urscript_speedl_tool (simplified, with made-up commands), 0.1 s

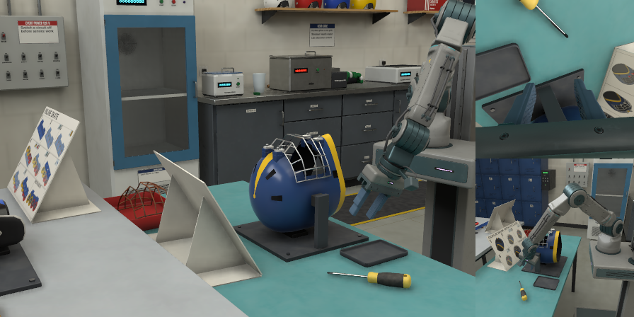R 309 430 1295, -43 88 18, -84 -32 -44, 48. Base. Camera 1331, 0 22 98, 100 1 0

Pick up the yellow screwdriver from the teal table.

speedl(in_tool([0.249, -0.066, 0.035, -0.19, -0.34, -1.18]), a=5)
rq_move(144)
set_base([0.000, 0.000, 0.00])
